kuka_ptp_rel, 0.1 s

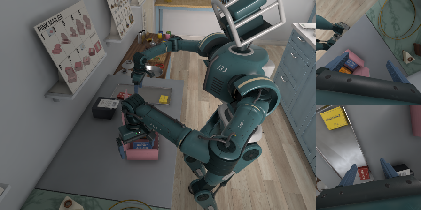R joints 65 58 -70 105 72 -90 64, 464 -294 125, 9 -3 -100, 35 94 0, 68. L joints 93 52 -86 96 93 -97 -22, 483 266 234, -1 1 -100, 92 39 0, 110. Torso joints 420. Base. Camera 466 807 869, -9 -78 -62, -99 11 0

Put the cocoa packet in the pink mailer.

R: PTP_REL {A1 0.02, A2 -0.85, A3 0.31, A4 -5.31, A5 -0.11, A6 1.15, A7 -3.09}
